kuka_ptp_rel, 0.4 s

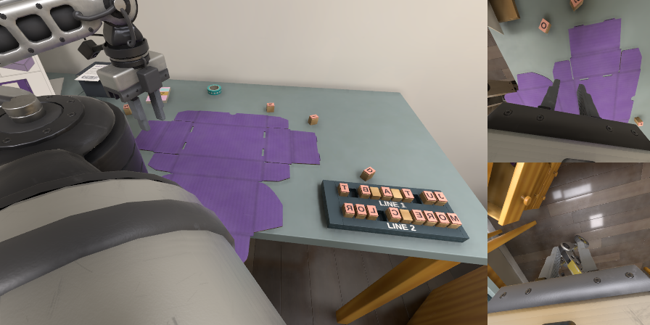R joints 96 98 -83 133 -81 100 -101, 271 -370 113, 0 0 -100, -68 -74 0, 34. L joints 88 129 -78 124 -82 98 110, 162 504 110, 0 -1 -100, 91 41 0, 34. Torso joints 313. Base. Head 54 46. Camera 87 66 388, 41 57 -72, 81 -58 0

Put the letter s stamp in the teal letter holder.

R: PTP_REL {A1 -0.61, A2 -0.17, A3 1.40, A4 -0.14, A5 0.59, A6 0.54, A7 0.12}
L: PTP_REL {A1 -0.65, A2 4.67, A3 -7.92, A4 -17.25, A5 -4.28, A6 -6.55, A7 15.16}
SET_torso({t1 -3.5})
